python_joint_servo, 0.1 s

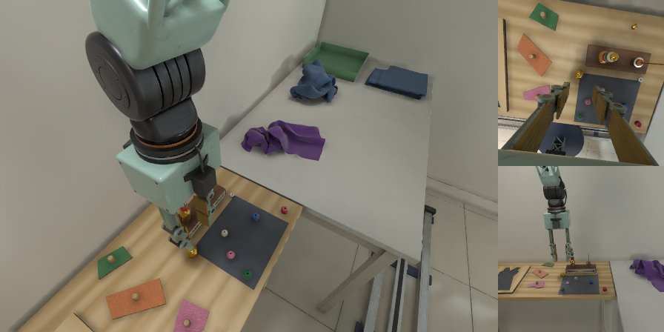R joints 8 43 106 0 32 -8, 770 -111 133, -2 0 -100, 0 -100 0, 51. Torso joints 156. Camera 571 47 585, 31 -60 -73, -86 -50 5
arm.servo_j([0.148, 0.744, 1.858, -0.005, 0.555, -0.142])
arm.gripper.move(0.051)
torso.move(0.156)

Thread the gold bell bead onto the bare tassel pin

arm.servo_j([0.139, 0.809, 1.851, -0.002, 0.480, -0.137])
